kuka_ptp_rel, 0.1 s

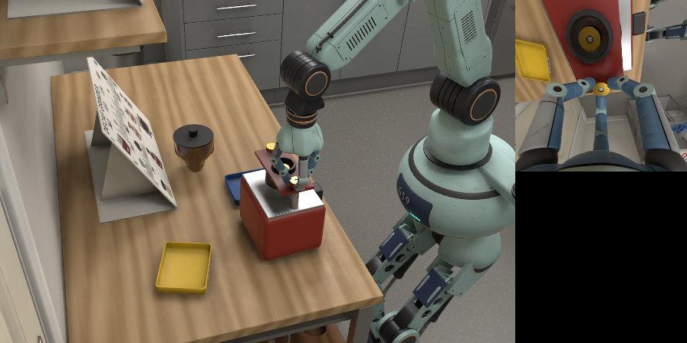R joints -7 11 107 -2 53 -128, 427 55 218, 0 0 -100, -73 68 0, 21, tips 0 -18 147, 16 9 146, -16 9 146. Torso joints 262. Base. Camera 895 928 1002, -31 -73 -61, -92 38 2

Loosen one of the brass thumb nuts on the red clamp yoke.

PTP_REL {A1 -0.01, A2 -0.03, A3 0.06, A4 0.01, A5 -0.09, A6 7.76}
GRIP(24.2)
SET_thumb({thumb_x 0.0, thumb_y -2.3, thumb_z 0.0})
SET_index({index_x 2.3, index_y 1.3, index_z 0.1})
SET_middle({middle_x -2.0, middle_y 1.2, middle_z 0.1})
